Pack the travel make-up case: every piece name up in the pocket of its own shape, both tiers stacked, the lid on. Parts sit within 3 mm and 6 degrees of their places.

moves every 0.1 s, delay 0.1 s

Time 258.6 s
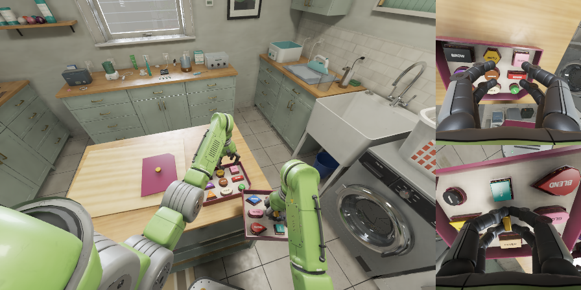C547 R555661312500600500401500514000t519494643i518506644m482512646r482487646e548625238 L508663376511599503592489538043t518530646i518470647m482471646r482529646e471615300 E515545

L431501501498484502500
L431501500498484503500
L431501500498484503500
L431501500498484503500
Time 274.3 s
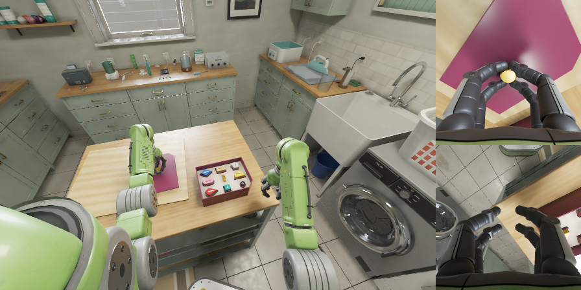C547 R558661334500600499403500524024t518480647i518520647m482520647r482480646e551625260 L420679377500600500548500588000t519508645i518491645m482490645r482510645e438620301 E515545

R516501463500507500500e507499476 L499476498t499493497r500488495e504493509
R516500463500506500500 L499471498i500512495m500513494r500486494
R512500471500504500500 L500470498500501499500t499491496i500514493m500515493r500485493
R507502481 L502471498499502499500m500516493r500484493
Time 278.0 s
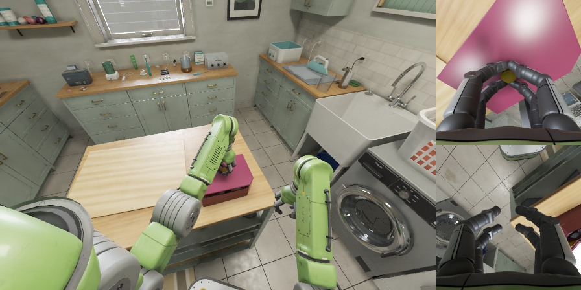C547 R567662317500600500406500534024t518480647i518520647m482520647r482480646e551626244 L507658361500600499587500451000t519506645i518492645m482491645r482510645e471610290 E515545

Lr500490496
hold
Lt499495498i500508497m500509496r500491496
L498501497t499496498i500506497m500508496r500492496
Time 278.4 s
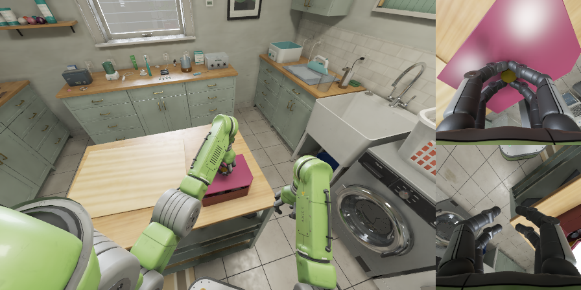C546 R567662317500600500406500534024t518480647i518520647m482520647r482480646e551626244 L507658361500600499587500451000t519506645i518492645m482491645r482510646e471610290 E515545

L497505497500498500500t499497498m500507497r500492497
L497509497500497499500i500505497m500506497r500493497
L497511498499497499500m500507497
L497510498t499495497i500509496m500510495r500489495
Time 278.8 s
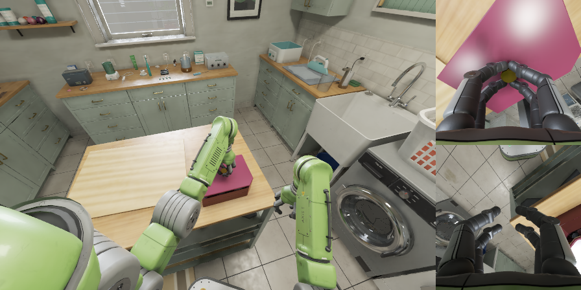C546 R567662317500600500406500534024t518480647i518520647m482520647r482480646e551626244 L507660361501600499589499454000t519507645i518492645m482491645r482510646e471611290 E515545

L497507498t499492497i500512495m500514494r500486494
L497504498t499491496i500514494m500515493r500484493
Li500514493m500515492r500484492
Lt499492496i500513494m500514493r500485493
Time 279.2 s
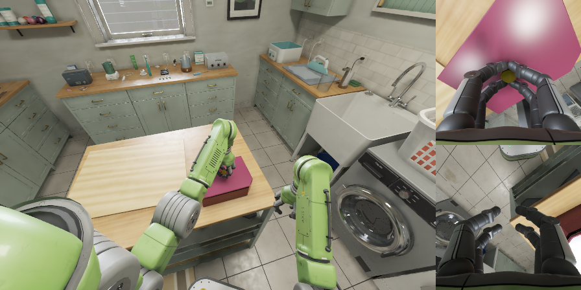C547 R567662317500600500406500534024t518480647i518520647m482520647r482480646e551626244 L506662361501600498589499454000t519506645i518492645m482491645r482509645e470613290 E515545

L498501498t499494497i500511495m500512494r500487494
Li500510495m500511495r500488495
Lt499495497m500510495r500489495
Li500509496
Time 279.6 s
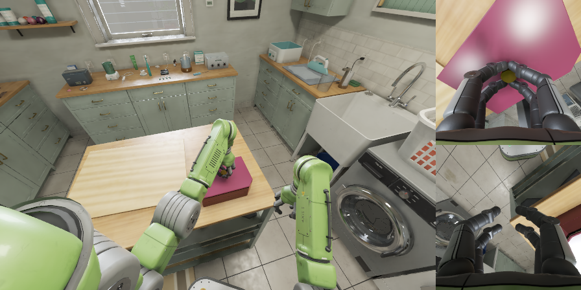C546 R567662317500600500406500534024t518480647i518520647m482520647r482480646e551626244 L506663361501600498589499454000t519506645i518492645m482491645r482509645e470613290 E515545

Lr500490495
L497500497500500499500t499494497i500510495m500512495r500488494
L497502497500500498500t499492496i500512494m500514493r500486493
L497503498t499491496i500514493m500515493r500484493
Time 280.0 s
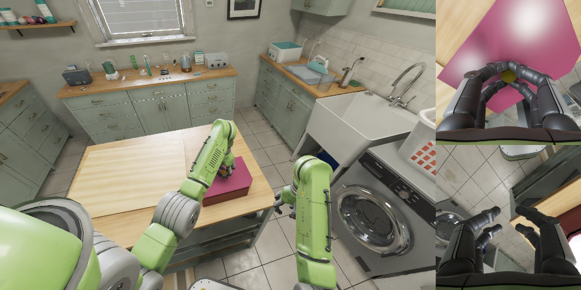C547 R567662317500600500406500534024t518480647i518520647m482520647r482480646e551626244 L506663361501600498589498454000t519506645i518493645m482491645r482510645e470613290 E515545

L498504498
L498504498
L498504498r500485493
L498504498t499493496i500512494m500513493r500486493
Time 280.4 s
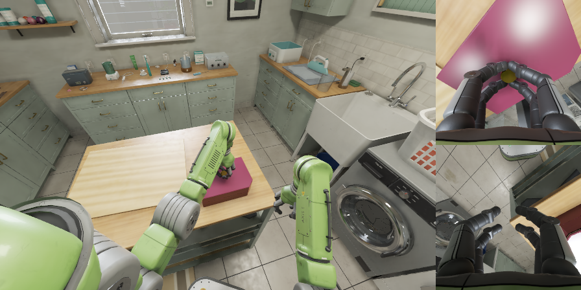C547 R567662317500600500406500534024t518480647i518520647m482520647r482480646e551626244 L506664361502600498589497454000t519506645i518493644m482492645r482509645e470614290 E515545

L498504497t499493497i500511495m500513494r500487494
L498504497t499494497m500512495r500488495
L497504497
L498504497
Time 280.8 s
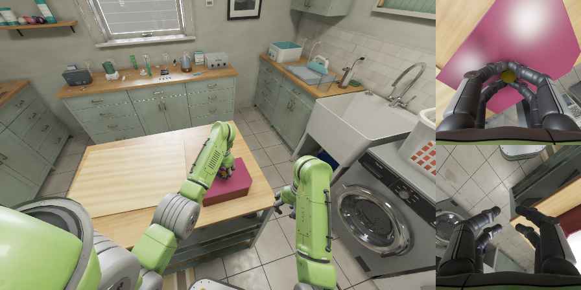C546 R567662317500600500406500534024t518480647i518520647m482520647r482480646e551626244 L507665361502600498589497454000t519506645i518492645m482491645r482509645e470614290 E515545

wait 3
L498500498500500500500
hold
L498500498
hold
hold
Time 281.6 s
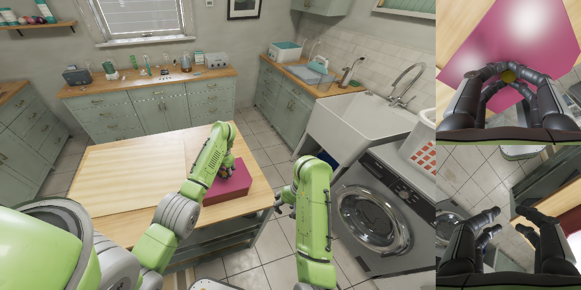C547 R567662317500600500406500534024t518480647i518520647m482520647r482480646e551626244 L507665361502600498589497454000t519506645i518492645m482491645r482509645e470614290 E515545

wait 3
Li500510496m500511495r500489495
Lt499500499i500504498m500505497r500495497
Lt499509501i500494501m500495500r500505500
Lt499514502i500488502m500489501r500510501
Lt499514502i500487502m500488502r500511502
Li500489502m500490502r500510502
Lt500503501i500496501m500496501r500504501
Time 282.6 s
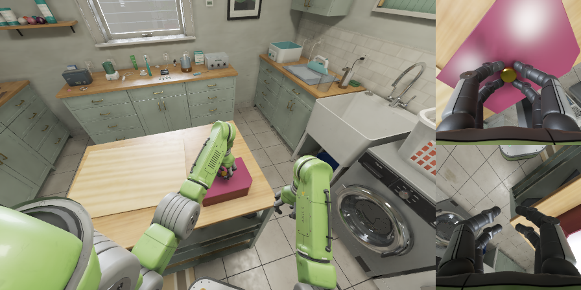C546 R567662317500600500406500534024t518480647i518520647m482520647r482480646e551626244 L507665361502600498589497454019t518518646i518483646m482483646r482517646e470614290 E515545

Li500499500
L497500498t500499500m500501500r500499500
L497494497
L496488497
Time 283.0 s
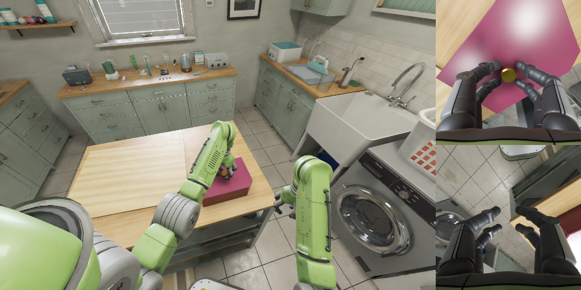C546 R567662317500600500406500534024t518480647i518520647m482520647r482480646e551626244 L507665361502600498589497454026t518521647i518479647m482479647r482521647e470614290 E515545

L495481497500499500500
L492478497500498500500
L483483496500495500500
L471491496500491501500
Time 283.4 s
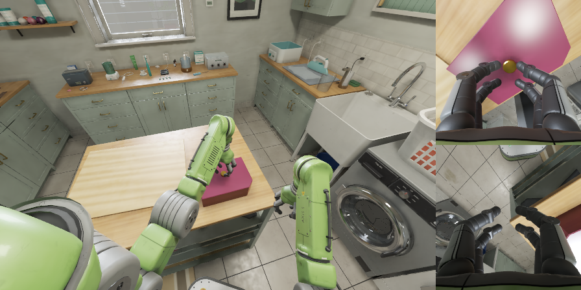C546 R567662317500600500406500534024t518480647i518520647m482520647r482480646e551626244 L505657361502600499590497456025t518521647i518479647m482480647r482521647e469611290 E515545

L456497494500486501500
L444500494500483501500
L435502492500480501500
L431501492500479501500e483507497
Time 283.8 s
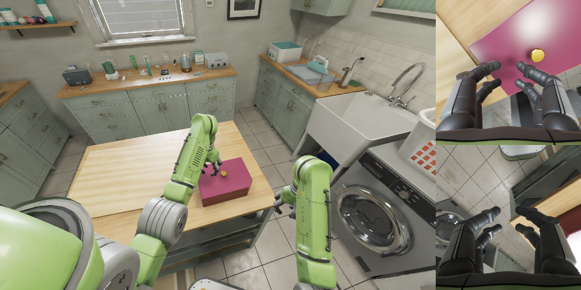C546 R567662317500600500406500534024t518480647i518520647m482520647r482480646e551626244 L487655359502600500597498475025t518521647i518479647m482480647r482521647e463611286 E515545

L432501492500480501500e485507499
L436502493500483502500e487505502
L447502494500487502500
L459502495499491501500
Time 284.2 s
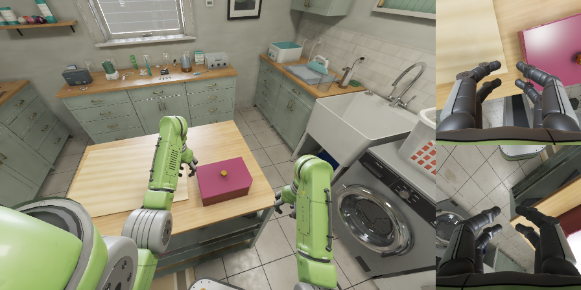C546 R567661317500600500406500534024t518480647i518520647m482520647r482480646e551626244 L461654357501600501600499501025t518521647i518479647m482480647r482521647e455613280 E515545

L474502496499495501500
L485501498
hold
hold
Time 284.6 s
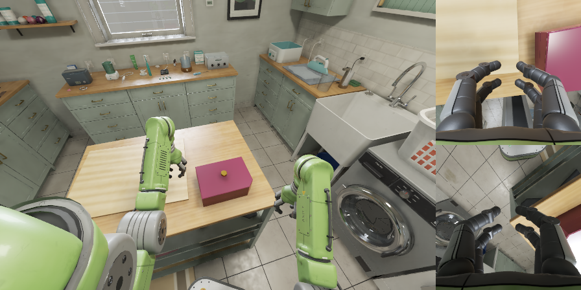C546 R567661317500600500406500534024t518480647i518520647m482520647r482480646e551626244 L452654356500600500600500508025t518521647i518479647m482480647r482521647e452613279 E515545

hold
L498501498
hold
hold
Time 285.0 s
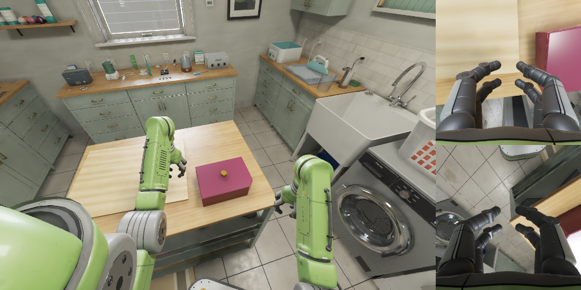C546 R567661317500600500406500534024t518480647i518520647m482520647r482480646e551626244 L452654356499600500600501508025t518521647i518479647m482480647r482521647e451613279 E515545

hold
hold
hold
hold
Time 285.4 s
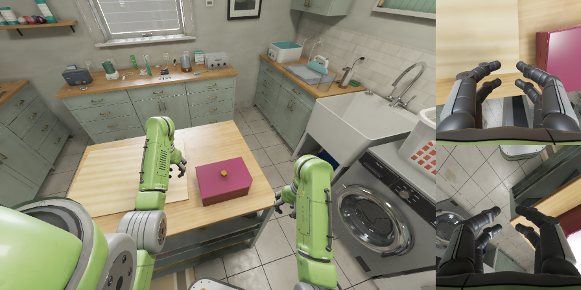C546 R567661317500600500406500534024t518480647i518520647m482520647r482480646e551626244 L452654356499600500600501508025t518521647i518479647m482480647r482521647e451613279 E515545

done
